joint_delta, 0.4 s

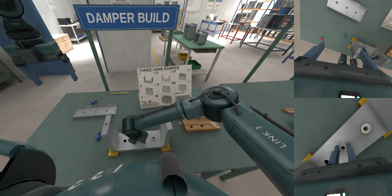R joints 83 -12 -117 89 70 -72 123, 356 106 43, 25 -6 -97, -24 -97 0, 23. L joints 148 77 -124 106 109 -109 54, 361 407 384, 0 0 -100, 43 -90 0, 110. Torso joints 483. Base. Head 11 42. Camera 111 16 578, 73 14 -67, 19 -98 0

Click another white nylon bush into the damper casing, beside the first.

R480496488477490512492477 L497497499494500502496500 B500500500
